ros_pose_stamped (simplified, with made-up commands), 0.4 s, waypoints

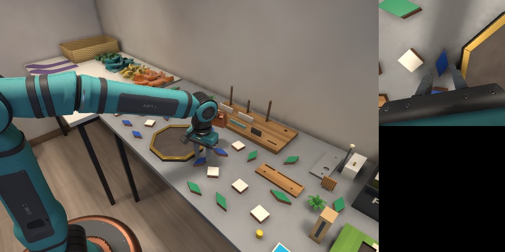R 625 66 35, 0 0 -100, -58 81 0, 39. Base. Camera 387 -508 637, 25 77 -59, 94 -35 -5
pose: {position: {x: 0.6246, y: 0.0660, z: 0.0350}, orientation: {x: -0.306, y: 0.952, z: 0.001, w: 0.000}}
gripper: {position: 0.0387}
base: {forward: 0.0000, left: 0.0000, turn_left: 0.000}

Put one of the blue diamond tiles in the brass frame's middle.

pose: {position: {x: 0.6205, y: 0.0662, z: 0.0244}, orientation: {x: -0.305, y: 0.952, z: 0.001, w: 0.001}}
base: {forward: 0.0001, left: -0.0001, turn_left: 0.000}
